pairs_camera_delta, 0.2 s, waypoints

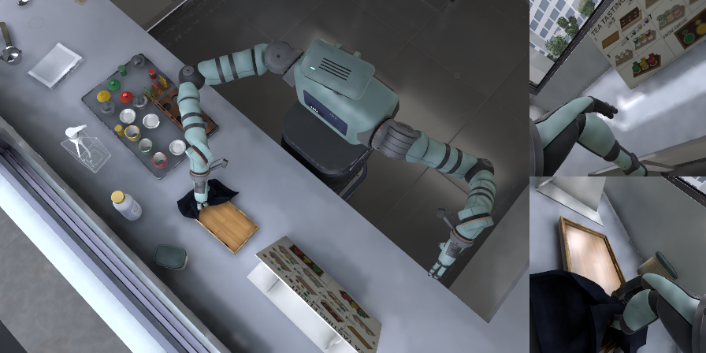R -207 82 1511, -2 34 94, -11 93 -34, 11, tips 6 27 104, 22 48 105, 4 53 105. L 525 253 1337, -2 34 94, 40 -86 32, 81, tips 13 10 103, 18 -89 104, 3 -89 105. Base. Camera 1479, 2 -34 -94

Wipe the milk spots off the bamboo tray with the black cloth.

R: position x=+21 y=+22 z=-5 rotation rx=+0.1 ry=-0.1 rz=+0.1 grip=-11 thumb thumb_x=+10 thumb_y=+29 thumb_z=-12 index index_x=-5 index_y=-16 index_z=-8 middle middle_x=+1 middle_y=-11 middle_z=-5 | L: position x=-1 y=+0 z=+0 | base forward=+0 left=+0 turn_left=+0.0
